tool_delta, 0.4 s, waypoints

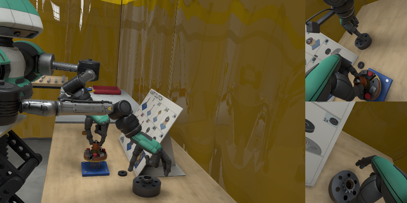R 21 404 867, 1 100 0, 100 -1 -3, 96, tips 15 -11 123, 24 105 124, 6 105 125, -10 40 66, -21 39 60. L -173 368 984, 0 100 2, -96 0 27, 10, tips 15 -29 124, 16 -63 125, 7 -45 62, -10 -43 56, -22 -42 51. Base. Camera 1337, 2 20 98, 100 -9 0

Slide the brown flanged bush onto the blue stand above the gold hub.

R500500500t500499500i500500500m500500500r500500500l500500500 L500500507500500500490t502487496i502513496m500500500r500500500l500500500 B500500500
